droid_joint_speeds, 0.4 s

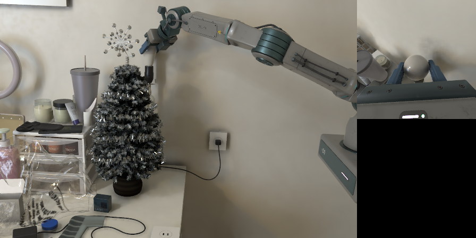R joints -12 65 -81 52 -125 -45 13, 815 -293 500, 53 -61 -58, -75 -66 -1, 55. Torso joints 598. Camera 623 1153 668, 4 -96 -29, -100 -6 4

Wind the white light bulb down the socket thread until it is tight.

[0.19, 0.20, -0.30, -0.57, -0.22, -0.51, 0.83, 0.41, 0.000]
